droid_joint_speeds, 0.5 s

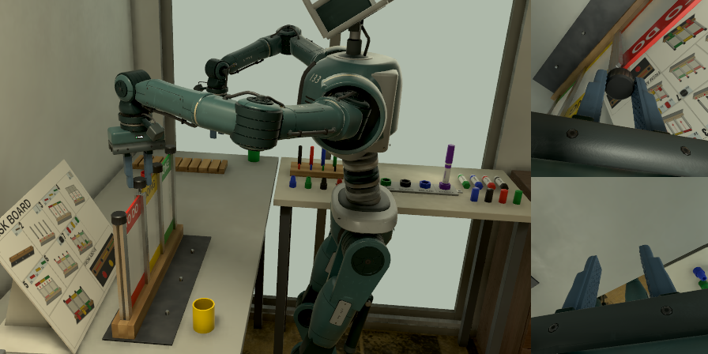R joints 115 58 -122 110 -82 75 67, 427 -284 220, 0 0 -100, -34 -94 0, 44. L joints 106 58 -99 89 -82 94 153, 494 344 299, 0 0 -100, 85 52 0, 29. Torso joints 481. Base. Camera 136 1433 763, 7 -93 -37, -100 -9 3

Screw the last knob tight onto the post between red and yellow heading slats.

[0.00, 0.00, 0.00, 0.00, 0.00, 0.00, 0.00, 0.60, -0.02, 0.00, 0.00, 0.00, -0.01, -0.02, 0.01, 0.99, 0.000, 0.000, 0.000, 0.000]
